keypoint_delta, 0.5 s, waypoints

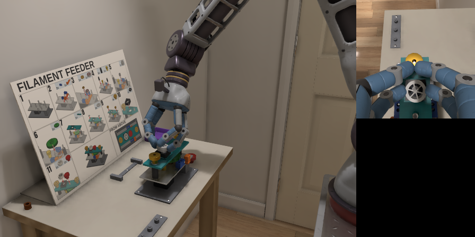R -46 367 748, -25 82 -52, -90 0 44, 0, tips 18 -9 143, 18 7 142, -18 20 146, -18 -20 146. Base. Camera 495, 0 37 93, 100 1 0

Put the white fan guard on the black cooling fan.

R493497488513515522513515522t500500500i500499500m500486495r500515495 B500500500
